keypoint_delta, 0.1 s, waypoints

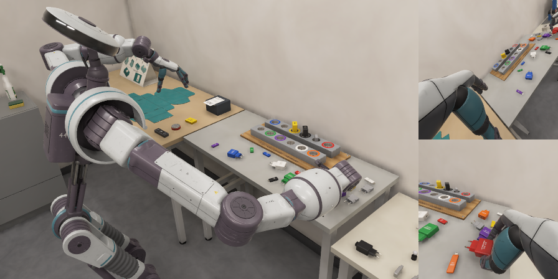R 407 945 1149, -24 92 30, 78 0 62, 24, tips 21 26 153, 22 86 155, 9 56 78. L -253 682 1766, 0 100 0, -96 0 -27, 119, tips 22 14 152, 30 -130 154, 6 -130 154. Base. Camera 1008, -5 50 87, 100 9 0

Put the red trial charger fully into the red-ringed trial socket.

R497468577541515466512515452t502518496i503483495m500500500 L500500500501501500500500503 B500500500
